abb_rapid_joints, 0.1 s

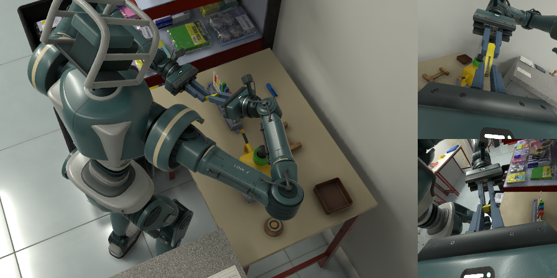R joints 60 91 -70 131 -31 49 -70, 304 -171 342, 1 91 -41, 99 -8 -15, 15. L joints 85 28 -113 120 -105 -14 6, 303 -130 316, -9 -99 -9, -99 7 15, 13. Torso joints 457. Base. Camera -467 -661 1596, 43 29 -86, 57 -82 1
T_ROB_R: MoveAbsJ [59.6,91.2,-69.9,131.3,-31.4,49.1,-69.8], vmax, fine, tool0;
T_ROB_R: g_MoveTo 14.8;
T_ROB_L: MoveAbsJ [85.0,28.0,-112.9,119.9,-104.6,-14.1,6.2], vmax, fine, tool0;
T_ROB_L: g_MoveTo 13.5;
Set_torso [456.9];
Set_base [0.0,0.0,0.0];

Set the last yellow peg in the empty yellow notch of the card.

T_ROB_R: MoveAbsJ [59.6,91.2,-69.9,131.4,-31.5,49.0,-69.7], vmax, fine, tool0;
T_ROB_R: g_MoveTo 0.0;
T_ROB_L: MoveAbsJ [85.0,28.0,-112.8,119.9,-104.5,-14.1,6.2], vmax, fine, tool0;
T_ROB_L: g_MoveTo 23.5;
Set_base [-0.2,0.1,0.0];
